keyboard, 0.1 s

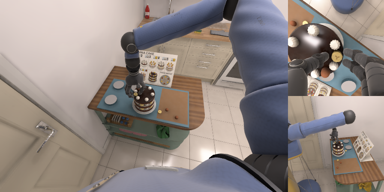R -57 605 508, 1 100 0, -96 1 -29, 35, tips 0 -30 177, 15 28 178, -15 28 178. Base. Head -8 51. Camera 1636, 0 78 62, 100 0 0

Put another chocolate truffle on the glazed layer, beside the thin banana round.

> r5
